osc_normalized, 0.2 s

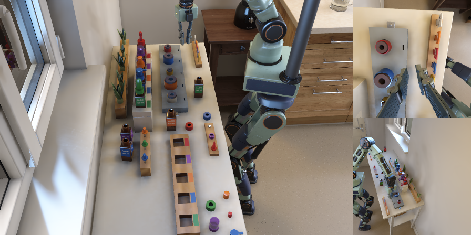R 418 -144 119, 1 0 -100, -82 -57 -1, 20. Base. Camera 106 1361 1067, 16 -70 -69, -97 -23 0

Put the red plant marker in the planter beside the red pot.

[-0.171, -0.179, -0.036, 0.000, 0.011, -0.222, 0.71, 0.000, 0.000, 0.000]
